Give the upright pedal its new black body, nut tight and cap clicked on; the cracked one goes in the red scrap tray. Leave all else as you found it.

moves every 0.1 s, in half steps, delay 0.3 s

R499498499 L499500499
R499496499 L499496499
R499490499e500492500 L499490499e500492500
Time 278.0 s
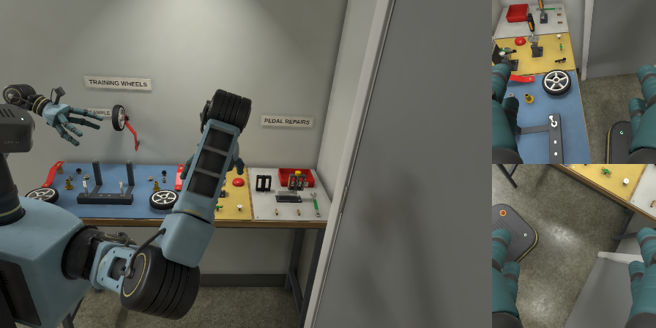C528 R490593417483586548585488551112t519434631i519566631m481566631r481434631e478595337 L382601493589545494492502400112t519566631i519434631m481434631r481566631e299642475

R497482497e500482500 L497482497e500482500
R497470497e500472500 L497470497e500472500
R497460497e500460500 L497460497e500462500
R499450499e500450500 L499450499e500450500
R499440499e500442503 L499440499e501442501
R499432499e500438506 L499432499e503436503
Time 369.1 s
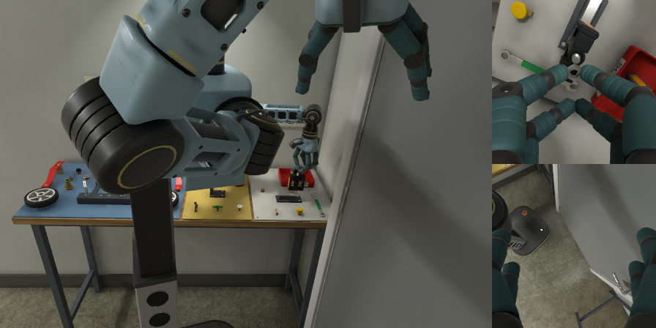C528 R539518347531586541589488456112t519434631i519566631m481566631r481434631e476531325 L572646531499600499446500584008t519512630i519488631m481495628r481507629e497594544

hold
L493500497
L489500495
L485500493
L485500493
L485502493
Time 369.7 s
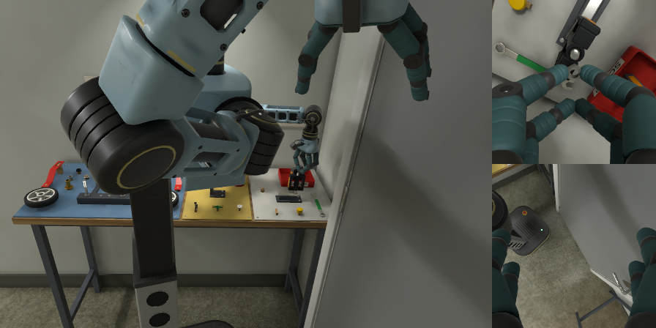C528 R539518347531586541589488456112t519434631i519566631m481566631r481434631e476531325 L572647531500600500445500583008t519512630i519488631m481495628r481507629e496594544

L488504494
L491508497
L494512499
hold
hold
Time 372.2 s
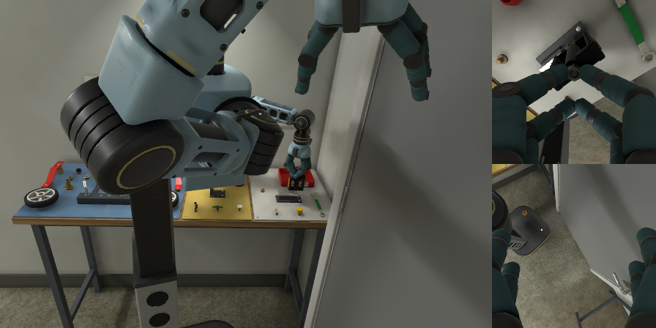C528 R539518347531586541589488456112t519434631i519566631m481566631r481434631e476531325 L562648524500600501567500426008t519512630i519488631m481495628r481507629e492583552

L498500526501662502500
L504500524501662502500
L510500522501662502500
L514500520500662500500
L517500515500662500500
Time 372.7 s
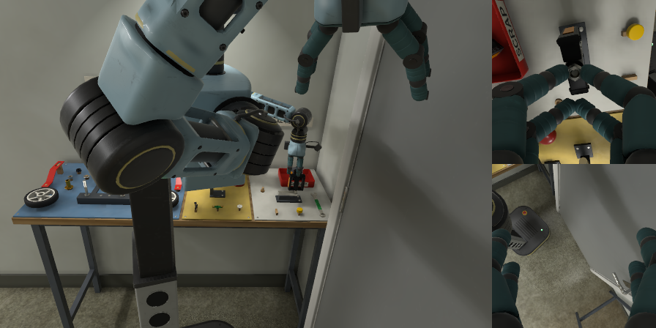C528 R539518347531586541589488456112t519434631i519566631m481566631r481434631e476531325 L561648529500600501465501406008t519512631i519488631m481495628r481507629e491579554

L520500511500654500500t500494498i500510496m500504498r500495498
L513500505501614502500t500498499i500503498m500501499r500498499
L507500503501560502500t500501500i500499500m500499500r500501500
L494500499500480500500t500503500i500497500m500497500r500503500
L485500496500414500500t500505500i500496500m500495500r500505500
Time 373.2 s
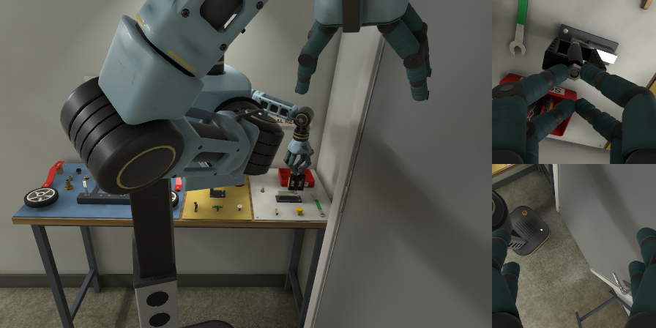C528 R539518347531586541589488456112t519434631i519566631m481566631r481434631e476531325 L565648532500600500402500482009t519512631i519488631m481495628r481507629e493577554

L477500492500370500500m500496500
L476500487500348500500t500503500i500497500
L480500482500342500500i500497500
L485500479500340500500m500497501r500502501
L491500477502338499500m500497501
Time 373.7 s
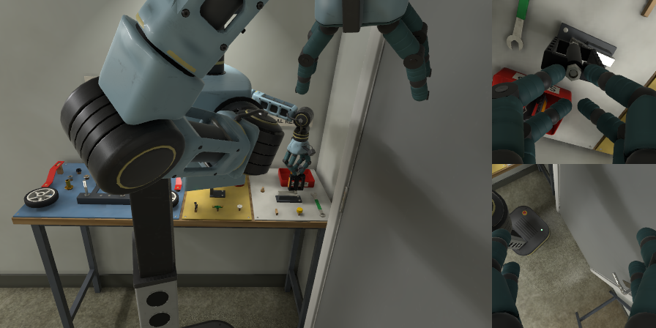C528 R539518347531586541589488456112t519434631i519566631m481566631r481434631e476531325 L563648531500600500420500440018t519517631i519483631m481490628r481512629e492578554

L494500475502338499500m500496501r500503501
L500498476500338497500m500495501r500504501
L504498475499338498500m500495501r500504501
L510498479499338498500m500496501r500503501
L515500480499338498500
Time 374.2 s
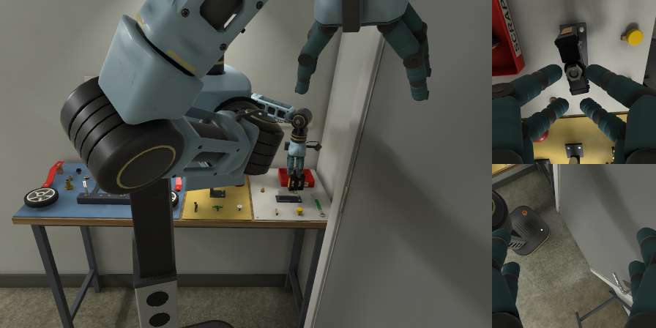C528 R539518347531586541589488456112t519434631i519566631m481566631r481434631e476531325 L561649526500600501516501401021t519518631i519481631m481486629r481515630e491581553

L519500485500338500500
L522500490500338500500m500499501
L524498496500338500500
L524498500500338500500
L525498507499338498500
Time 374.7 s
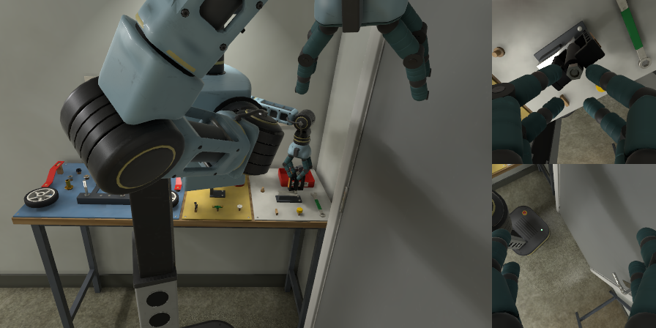C528 R539518347531586541589488456112t519434631i519566631m481566631r481434631e476531325 L564648523500600500595500469021t519518631i519481631m481482630r481518631e493586550

L521500512500340497500
L517500515502340499500
L512500521500338500500
L509498523500338500500
L504498527499338498500t500496500i500504500m500505500r500496500
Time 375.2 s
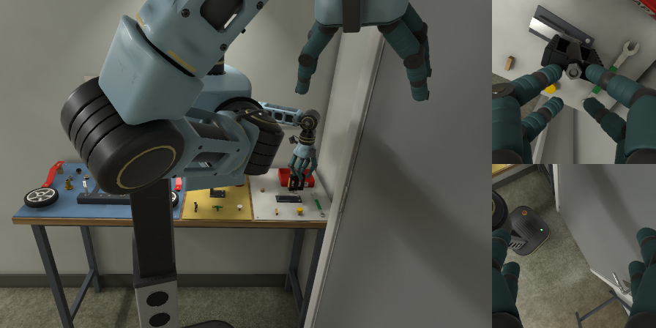C528 R539518347531586541589488456112t519434631i519566631m481566631r481434631e476531325 L569648524500600500571500570021t519518631i519481631m481481631r481518631e496590547

L498498526500338500500
L494500523500346500500t500496500i500504500m500505500r500496500
L493500517500388500500t500496500i500504500m500505500r500496500
L494500512502434499500t500501500i500504500m500504500r500496500
L496498505t499500500i500500501m500501500r500499500
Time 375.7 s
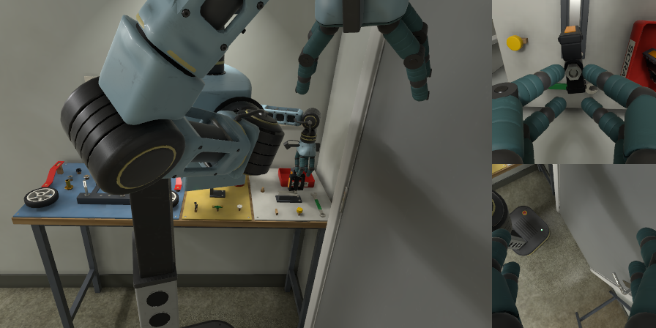C528 R539518347531586541589488456112t519434631i519566631m481566631r481434631e476531325 L570648529500600500471500596014t519515631i519485631m481486631r481514631e495594544

Lt500497499i500504498m500504498r500497498
Lt500493498i500509496m500509496r500492497
Lt500492497i500513495m500512495r500489496
L499500498500508500500m500509496r500492496
L501500492500548500500t500492497i500513495m500507497r500493497
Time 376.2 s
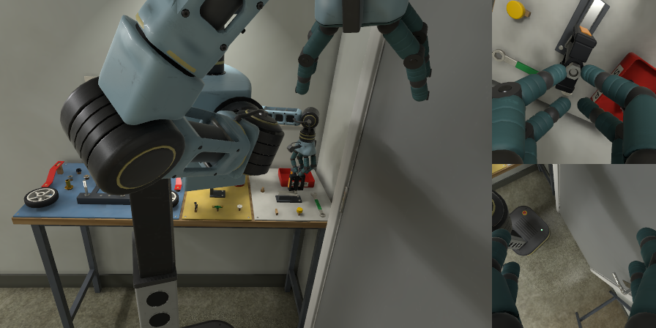C528 R539518347531586541589488456112t519434631i519566631m481566631r481434631e476531325 L570648530500600501445499583010t519512631i519487631m481492630r481509629e494595544

L504500485500592500500
L503498481500628500500i500512495
L498498477500646500500
L495500475500652500500
L490500475500654500500
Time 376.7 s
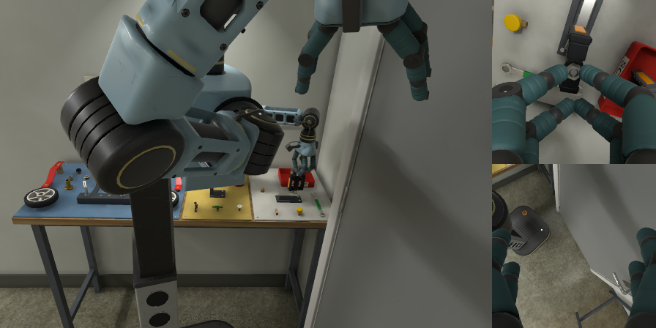C528 R539518347531586541589488456112t519434631i519566631m481566631r481434631e476531325 L570648528500600501479499598008t519512630i519487631m481495629r481507629e496593545

L485500479501656502500
L480498482501656502500
L476500487501656502500
L474498491500656503500
L472500495498654501500
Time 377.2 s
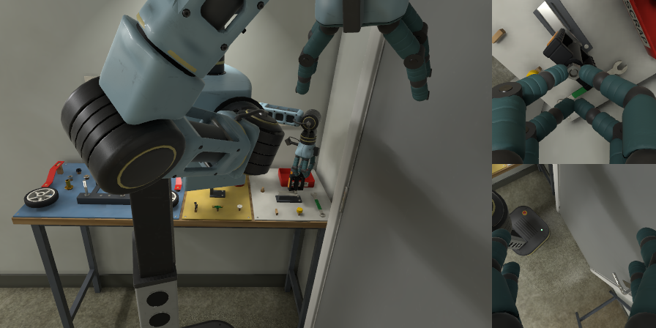C528 R539518347531586541589488456112t519434631i519566631m481566631r481434631e476531325 L569648524500600501574499568008t519512630i519487631m481495629r481507629e496590547

L473498499498654501500
L473500507500654500500
L474500511500656500500
L477500516500656500500
L480500521500656500500
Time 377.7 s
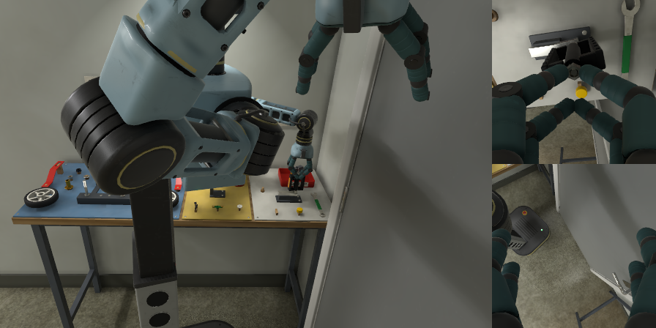C528 R539518347531586541589489456112t519434631i519566631m481566631r481434631e476531325 L564648523500600500595500470008t519512630i519487631m481495629r481507629e493585550

L484500523501656502500
L491498526501654502500
L496500525501654502500
L501498526500654500500
L506500525500656500500
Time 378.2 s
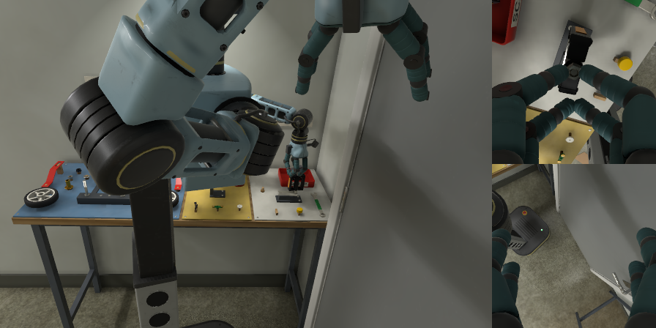C528 R539518347531586541589488456112t519434631i519566631m481566631r481434631e476531325 L561649526500600501521501402008t519512630i519488630m481495629r481507629e491581553

L512500524500656500500
L515500519500656500500
L517500515500648500500t500494498i500509497m500505498r500495498
L514500510500610500500t500498499i500503499m500502499r500498499
L506500505500556500500t500501500i500499500m500499500r500501500
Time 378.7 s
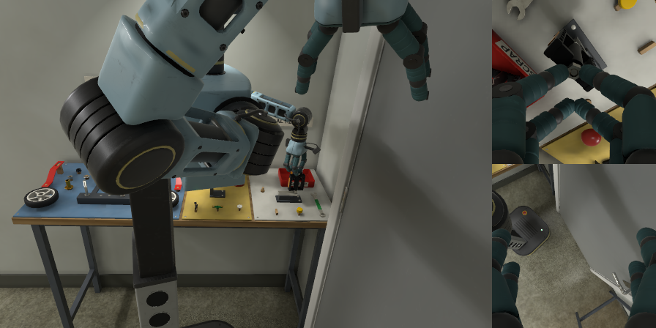C528 R539518347531586541589488456112t519434631i519566631m481566631r481434631e476531325 L562648531500600500426500433008t519512630i519488630m481495629r481507629e491578554

L494500499500480500500t500503500i500497500m500497500r500503500
L485500493500414500500t500505500i500495500m500495500r500505500
L482500488500370500500
L481500484500348500500
L484500480500342500500i500499500m500496500r500503500
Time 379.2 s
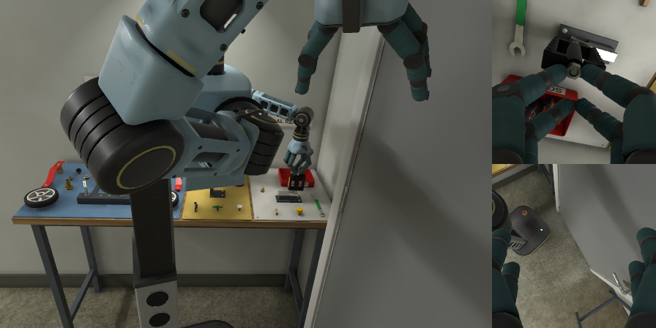C528 R539518347531586541589488456112t519434631i519566631m481566631r481434631e476531325 L563648531500600500410500456014t519515630i519485631m481492629r481509629e492578554

L488500476500338500500
L493500473500338500500m500496501r500503501
L501498473500338500500m500496501r500504501
L504500475500338500500m500496502r500504502
L510498479500338500500i500499500
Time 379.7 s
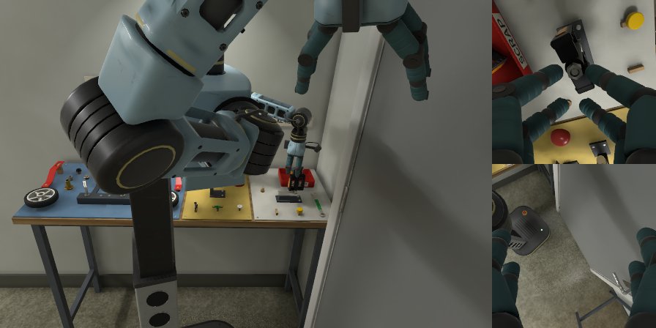C528 R539518347531586541589488456112t519434631i519566631m481566631r481434631e476531325 L561649528500600500493500400019t519518631i519482631m481486629r481514629e490580554

L513500481502338499500m500497501r500502501
L519500485502338499500
L521500488500338497500
L523500494499338498500
L524500500499338498500
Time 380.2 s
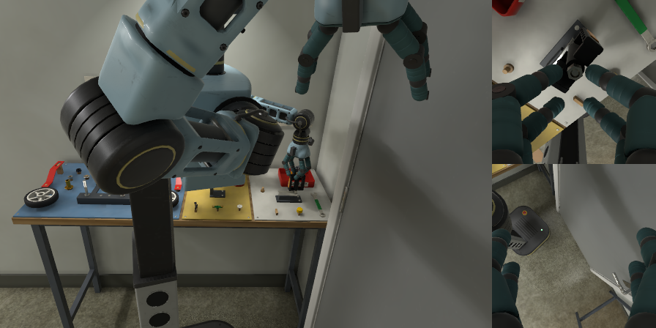C528 R539518347531586541589488456112t519434631i519566631m481566631r481434631e476531325 L563649523500600500585500448020t519518631i519482631m481482631r481518631e493585551

L523500506500338500500
L521500510500340500500t500501500
L517500515500340500500
L515498521499338498500t500501501e505514489
L510498522499338498500e501512492
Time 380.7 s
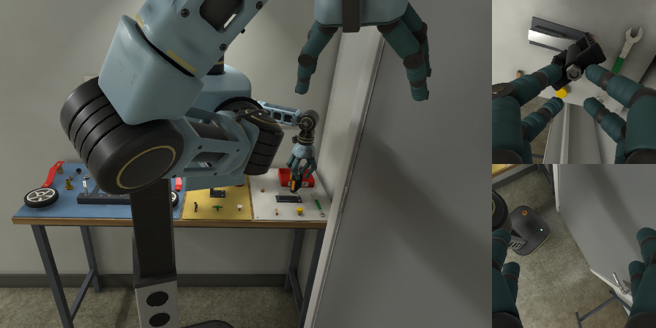C528 R539518347531586541589488456112t519434631i519566631m481566631r481434631e476531325 L568649523500600500586500551021t519518630i519481631m481481631r481518631e496589547

L506500525502338499500
L498500526500338500500t500495500i500504500m500505500r500496500
L494500526500338500500
L489500522499346498500t500495500i500504500m500505500r500496500
L490500517500388500500t500495500i500504500m500505500r500496500
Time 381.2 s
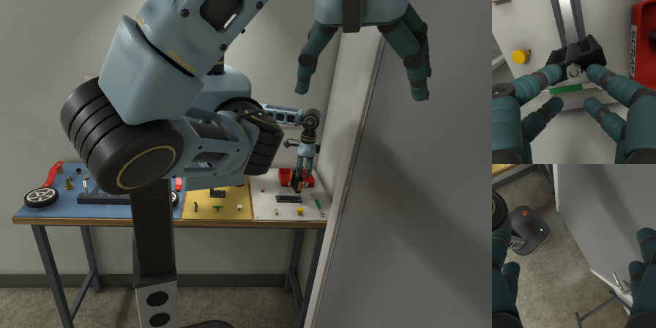C528 R539518347531586541589488456112t519434631i519566631m481566631r481434631e476531325 L570648528500600500494500600020t519518631i519482631m481482631r481517631e496592545

L491500508500434500500t500499500i500504500m500504500r500496500
Lt500498499i500502499m500502499r500498499
Lt500496498i500507497m500505497r500495498
Lt500492497i500511496m500510496r500491496
Lt500492497i500512495m500510496r500490496
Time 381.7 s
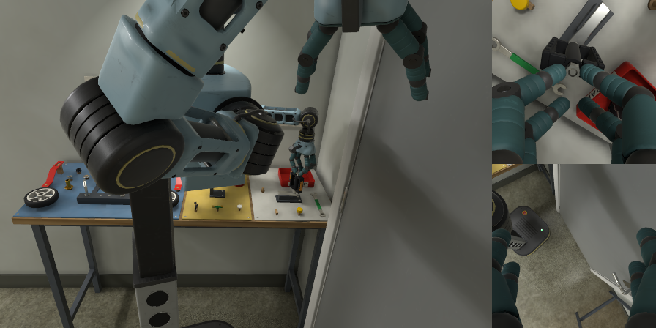C528 R539518347531586541589488456112t519434631i519566631m481566631r481434631e476531325 L569648531500600500430500572012t519513631i519485631m481489631r481512631e494595544

L500500500502508499500t500492497
L505500494500550500500t500492497i500512495m500506497r500493497
L508500487500596500500
L508500480500634500500
L506500477500652500500
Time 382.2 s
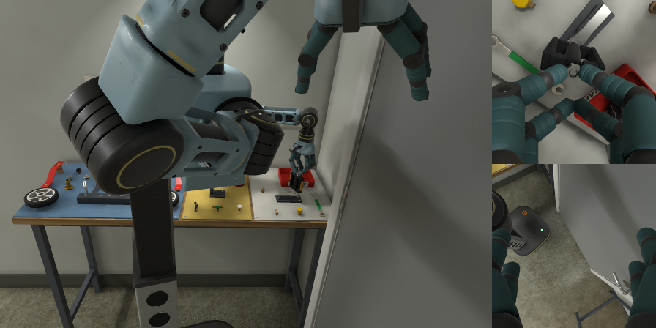C528 R539518347531586541589488456112t519434631i519566631m481566631r481434631e476531325 L569648530500600501434500575009t519511631i519487630m481494628r481507629e494595544

L499500474500658500500
L495500475500660500500
L487500475500662500500
L482500478500662500500
L479500480500662500500
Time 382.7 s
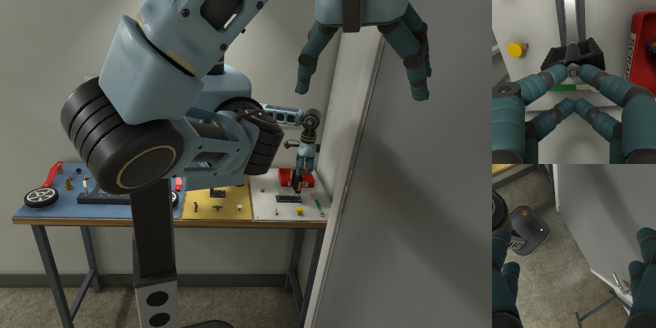C528 R539518347531586541589488456112t519434631i519566631m481566631r481434631e476531325 L570648526500600501525499597009t519512631i519487630m481494628r481507629e496591546

L475500486501660502500
L473500492501660502500
L472500498500662503500
L471500503498662501500
L472500509498662501500
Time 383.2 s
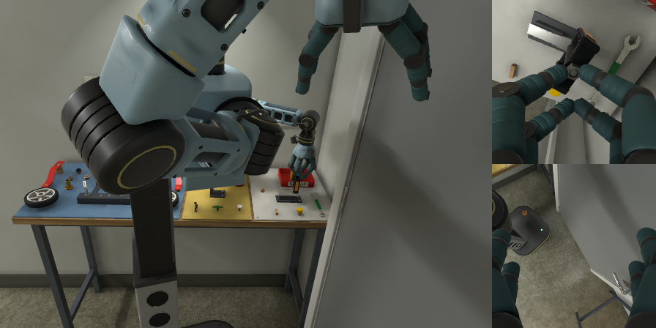C528 R539518347531586541589489456112t519434631i519566631m481566631r481434631e476531325 L567649523500600501597499523009t519512631i519487630m481494628r481507629e495587549

L473500514500660500500
L479500519500660500500
L482500523501662502500
L488500525501662502500
L494500526501662502500
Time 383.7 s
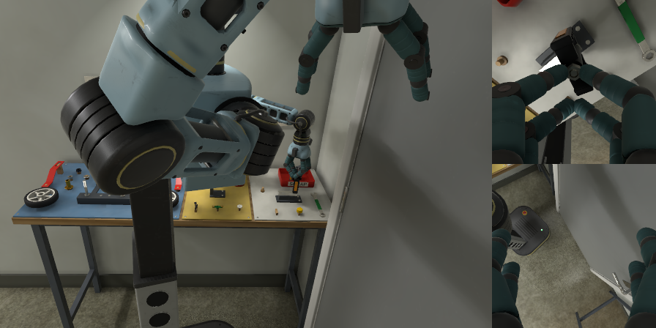C528 R539518347531586541589489456112t519434631i519566631m481566631r481434631e476531325 L562649524500600501565500424009t519512631i519487630m481494628r481507629e492582552

L499500527500662500500
L504500527500662500500
L510500525500662500500
L515500521501660502500
L519500516501652502500t500494498i500509497m500505498r500495498
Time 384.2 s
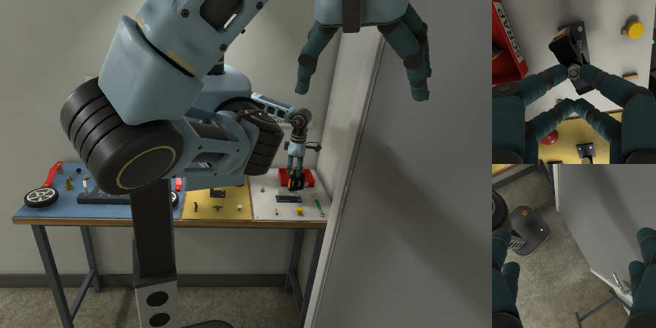C528 R539518347531586541589488456112t519434631i519566631m481566631r481434631e476531325 L561649529500600500463501407009t519512631i519487630m481494628r481507629e491579554

L515500511500614500500t500498499i500503499m500502499r500498499
L506500505500560500500t500501500i500499500m500499500r500501500
L494500499500480500500t500503500i500497500m500497500r500503500
L487500495500414500500t500505500i500495500m500495500r500505500
L482500488500368500500t500504500
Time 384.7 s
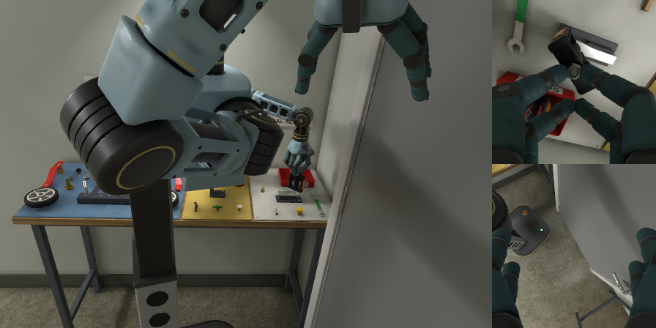C528 R539518347531586541589488456112t519434631i519566631m481566631r481434631e476531325 L564649532500600500404500470011t519513631i519486630m481494629r481507629e493577554

L480498482499348498500i500499500m500494501r500505501
L482498478499342498500t500501500i500499500m500494501r500505501
L488498476500340500500t500501500m500494502r500505502
L494500475500338500500r500505501
L501500473500338500500m500497501r500503501
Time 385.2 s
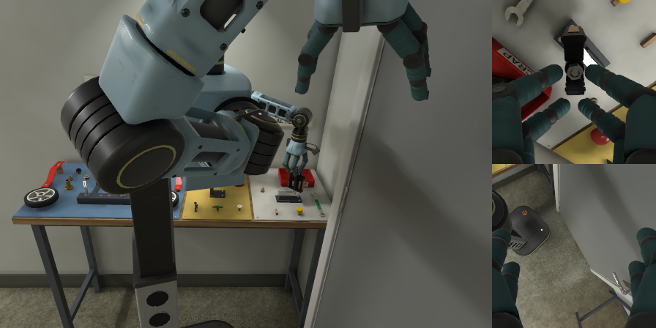C528 R539518347531586541589488456112t519434631i519566631m481566631r481434631e476531325 L561649529500600500451500413019t519518631i519482630m481487629r481513629e491579554

L506500474500338500500m500498501r500502501
L510500479500338500500
L513500481500338500500
L519500485502338499500m500499500
L521500488500338500500
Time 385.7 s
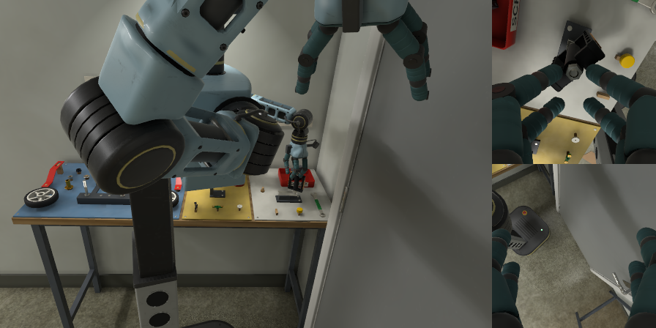C528 R539518347531586541589488456112t519434631i519566631m481566631r481434631e476531325 L562649525500600500555500416021t519518631i519482631m481482631r481518631e492583552

L524498496500338497500
L524498500499338498500
L523500506499340498500
L521500510500338500500
L517500515500338500500
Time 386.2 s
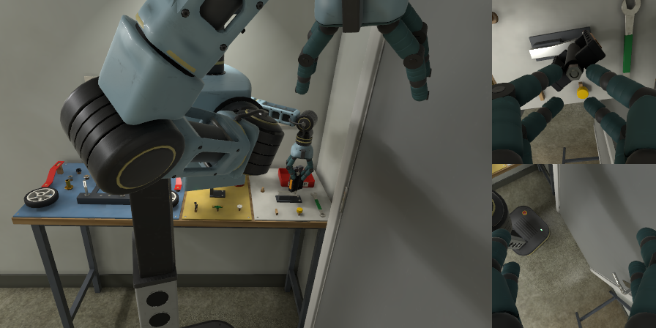C528 R539518347531586541589488456112t519434631i519566631m481566631r481434631e476531325 L566649523500600500599500510021t519518631i519482631m481481631r481518631e495587549

L514500520500338500500
L509498523500340500500
L504498524500340500500
L498498526502338499500t500495500i500504501m500505500r500495500
L493500525502338499500
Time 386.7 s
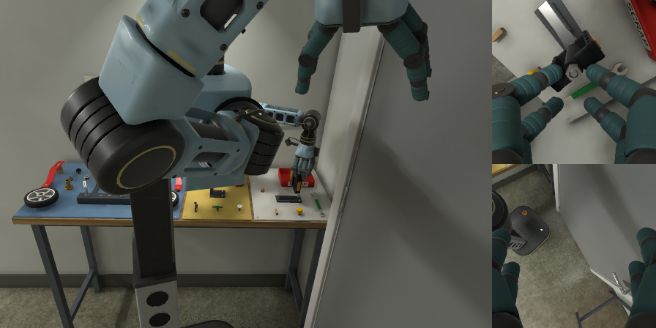C528 R539518347531586541589488456112t519434631i519566631m481566631r481434631e476531325 L570649525500600500537500593021t519518631i519482631m481481631r481518631e496591546

L490500524502346499500t500495500i500504500m500505500r500494500
L490500517499388498500t500495500i500505500m500505500r500495500
L492500510500434500500t500499499i500503499m500502499r500498499
Lt500496498i500508497m500505498r500494497
Lt500493497i500512495m500509496r500490495
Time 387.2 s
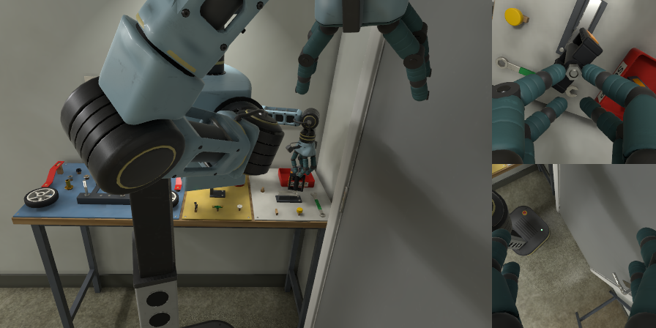C528 R539518347531586541589488456112t519434631i519566631m481566631r481434631e476531325 L569649530500600500439500579013t519514631i519485631m481487631r481512631e494595544

Lt500492497i500513494m500510495r500490495
Lt500492497i500513495m500508497r500492497
hold
L502498496500534500500
L506498488500582500500
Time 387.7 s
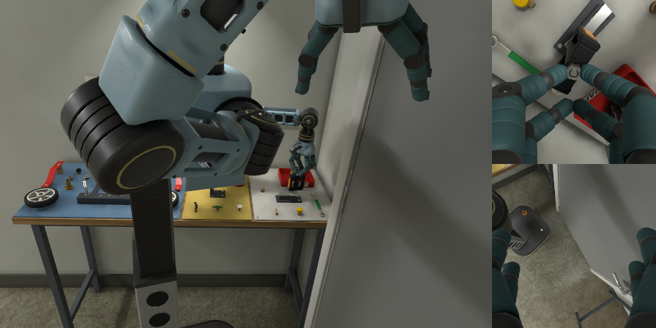C528 R539518347531586541589488456112t519434631i519566631m481566631r481434631e476531325 L569649531500600500430500571009t519512630i519487630m481493628r481506628e494595544

L507498483500626500500
L506498477500648500500
L500498476500658500500
L494498475500660500500
L490498475500662500500
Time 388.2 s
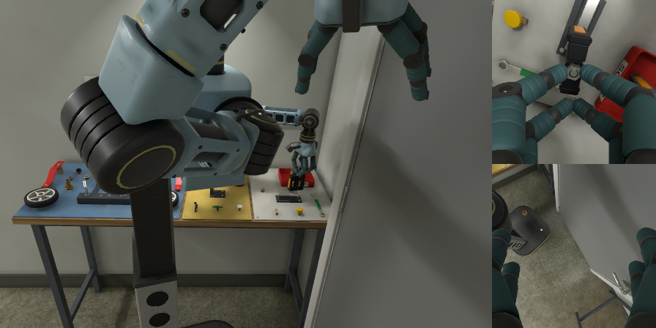C528 R539518347531586541589488456112t519434631i519566631m481566631r481434631e476531325 L570649528500600501476499597009t519512630i519487631m481493629r481505628e496593545

L484498477500662500500
L479498480500662500500
L475498486501662502500
L474498491501660502500
L472498495501660502500
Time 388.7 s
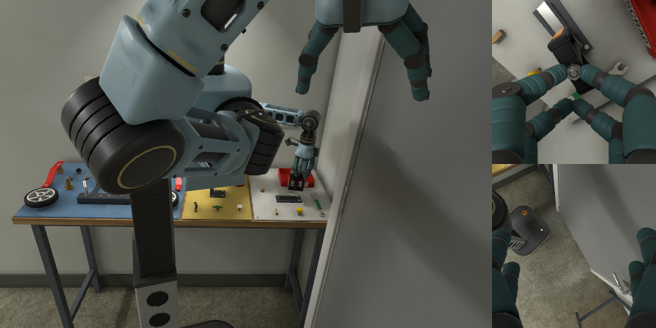C528 R539518347531586541589488456112t519434631i519566631m481566631r481434631e476531325 L569649524501600501574499567009t519512630i519487631m481493629r481505628e496589547

L471498501501660502500
L471498508498662501500
L475496513498662501500
L478496518498662501500
L480496521500662500500
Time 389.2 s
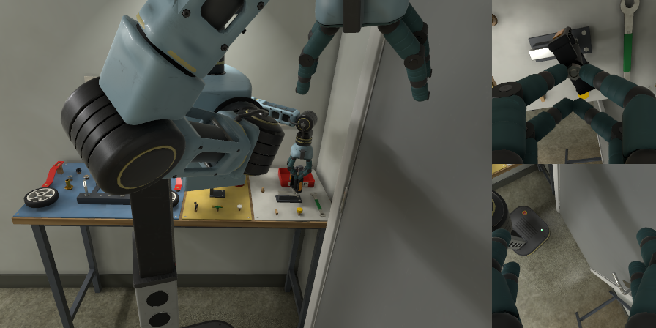C528 R539518347531586541589489456112t519434631i519566631m481566631r481434631e476531325 L564649523500600501594500465009t519512630i519487631m481493629r481505628e493585551

L486496525500662500500
L491498526502662499500
L497496527502662499500
L504496527500662500500
L510496525500662500500
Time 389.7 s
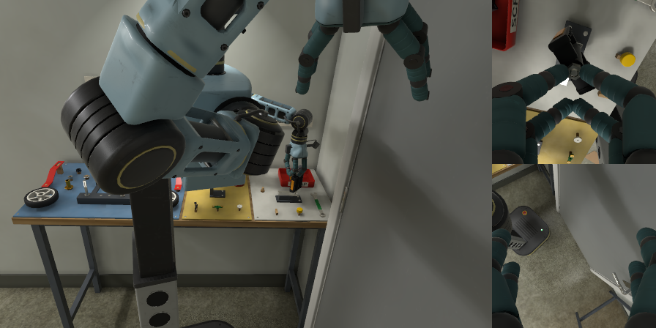C528 R539518347531586541589488456112t519434631i519566631m481566631r481434631e476531325 L561649527500600500512500401009t519512630i519488631m481493629r481505628e491580554

L515496521500662500500
L519496516500660500500i500511496r500495498
L515496511502626499500t500497499i500505498m500503499r500498499
L509496506502578499500t500501500i500499500m500499500r500501500
L497496500502502499500t500503500i500497500m500497500r500503500
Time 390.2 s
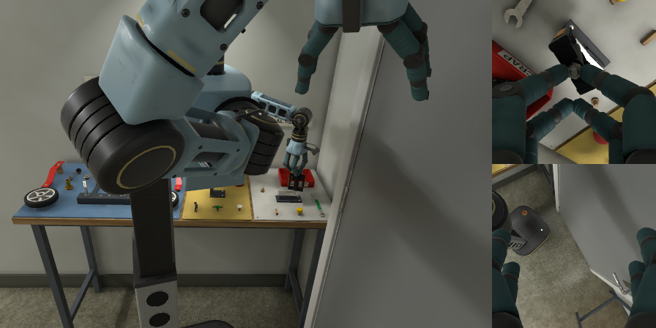C528 R539518347531586541589488456112t519434631i519566631m481566631r481434631e476531325 L563649531500600500418500443009t519512631i519488631m481493629r481505628e492578554

L487498495500432500500t500504500i500495500m500495500r500504500
L480500489500380500500r500504500
L480500485499354498500m500495501r500507501
L484500480499342498500m500494501r500507501
L487500478499340498500t500501500i500499500m500495502r500506502
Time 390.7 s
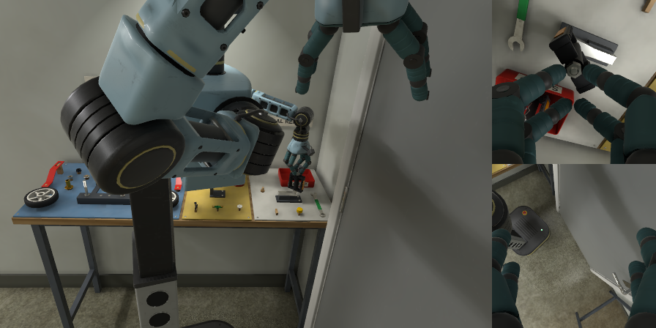C528 R539518347531586541589488456112t519434631i519566631m481566631r481434631e476531325 L563648531500600501416500445018t519517631i519483631m481489629r481509629e492578554

L492500474500338500500m500496501r500505501
L499500474500338500500m500497501r500503501
L503500473500338500500
L508500477499338498500
L512500479499338498500
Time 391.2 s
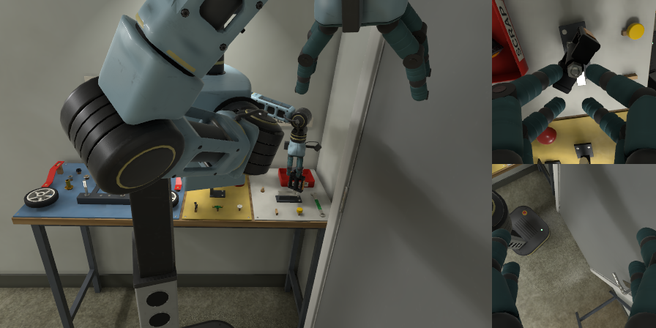C528 R539518347531586541589488456112t519434631i519566631m481566631r481434631e476531325 L561649527500600501508501400021t519518631i519482631m481483631r481517630e491581553

L517498483499338498500
L521500488500338500500e519518485
L524498493500338500500
L523498498500338500500
L524498503500338500500
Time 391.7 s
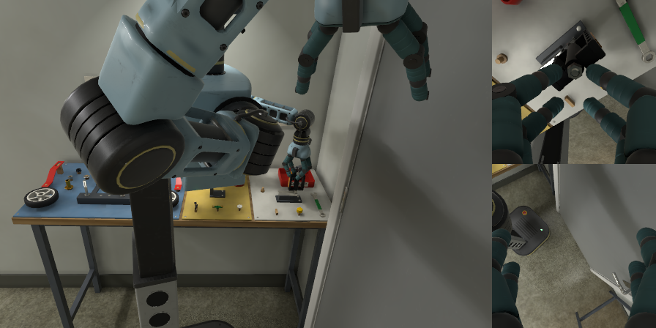C528 R539518347531586541589488456112t519434631i519566631m481566631r481434631e476531325 L564649523500600500592500461021t519518631i519482631m481482631r481518631e493585551

L521500510500338500500
L519500513502340499500
L515500519500340497500
L510500522500338497500t499500500
L506500525499338498500
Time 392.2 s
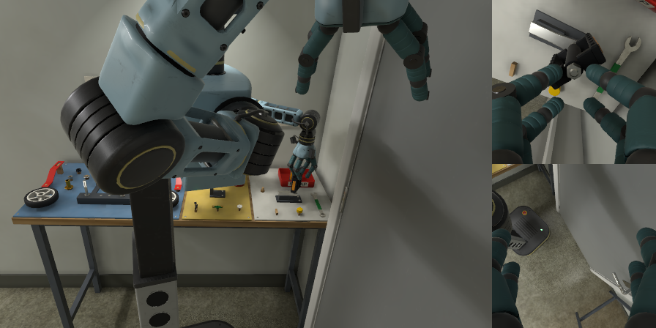C528 R539518347531586541589488456112t519434631i519566631m481566631r481434631e476531325 L569648524500600500577500564021t519518631i519482631m481482631r481518631e496589547

L501500526499338498500t500498500i500502500m500502500r500499500
L496500525500338500500t500495500i500504500m500505500r500496500
L490500524500340500500i500504500
L488500518500374500500t500495500i500504500m500505500r500496500
L491500511500420500500t500496500i500504500m500505500r500496500
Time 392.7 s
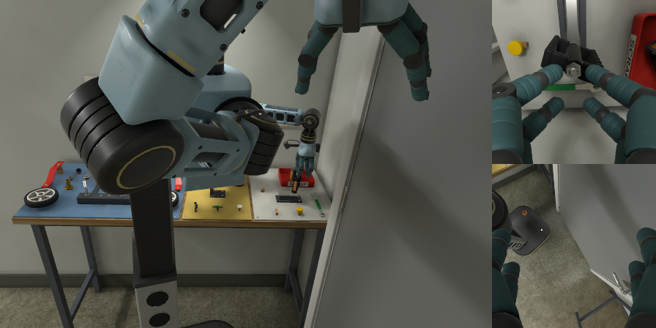C528 R539518347531586541589488456112t519434631i519566631m481566631r481434631e476531325 L570648528500600500479500598017t518516631i519483631m481483631r481517631e495592545

Lt500501500i500499500r500496500
Lt500498499i500504498m500503499r500497499
Lt500494497i500510496m500507496r500494497
Lt500491497i500514495m500510495r500490496
L499500498500502500500t500492497r500492496
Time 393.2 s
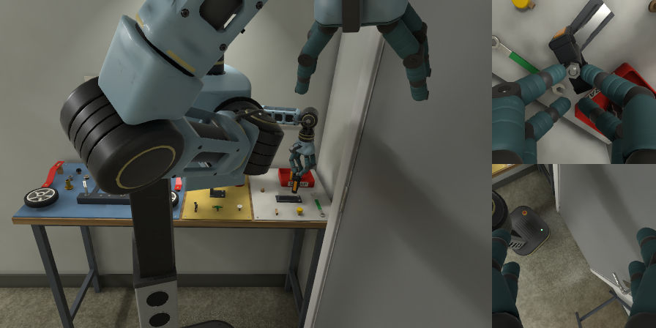C528 R539518347531586541589488456112t519434631i519566631m481566631r481434631e476531325 L569648531500600500430500571012t518513631i519485631m481490631r481511631e494594545

L501500494500536500500t500492497r500493497
L506500488500582500500
L507500483500622500500
L507500478500644500500
L500500476500654500500
